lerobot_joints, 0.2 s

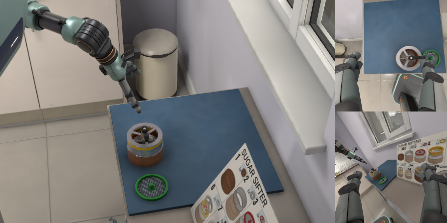R joints -4 24 77 115 -75 4, 450 -190 245, 34 94 -7, 88 -34 -34, 126, tips 0 -75 146, 12 74 147, -12 74 147. L joints -39 32 136 2 -74 132, 314 348 217, 41 21 -89, 31 -95 -9, 126, tips 0 75 146, 12 -74 146, -12 -74 147. Torso joints 836. Camera 648 -853 1266, -14 72 -67, 98 19 0
{"right_j1.pos": -4.4, "right_j2.pos": 24.0, "right_j3.pos": 76.8, "right_j4.pos": 115.1, "right_j5.pos": -75.0, "right_j6.pos": 4.0, "right_grip.pos": 100, "right_thumb_x.pos": 0.0, "right_thumb_y.pos": -74.9, "right_thumb_z.pos": 145.6, "right_index_x.pos": 11.5, "right_index_y.pos": 73.6, "right_index_z.pos": 146.7, "right_middle_x.pos": -11.5, "right_middle_y.pos": 73.6, "right_middle_z.pos": 146.7, "left_j1.pos": -39.5, "left_j2.pos": 31.7, "left_j3.pos": 136.2, "left_j4.pos": 2.4, "left_j5.pos": -74.4, "left_j6.pos": 131.6, "left_grip.pos": 100, "left_thumb_x.pos": 0.0, "left_thumb_y.pos": 74.7, "left_thumb_z.pos": 145.7, "left_index_x.pos": 11.5, "left_index_y.pos": -73.9, "left_index_z.pos": 146.3, "left_middle_x.pos": -11.5, "left_middle_y.pos": -73.8, "left_middle_z.pos": 146.7, "t1.pos": 836.3}

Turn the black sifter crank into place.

{"done": true}
